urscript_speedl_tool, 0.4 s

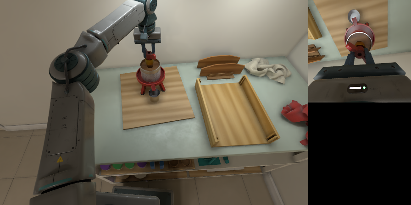R -43 468 592, 0 100 0, -100 0 -1, 29. Camera 1470, -3 83 56, 100 4 0

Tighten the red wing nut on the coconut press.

speedl(in_tool([0.000, 0.000, 0.000, 0.00, 0.00, 0.01]), a=5)
rq_move(125)
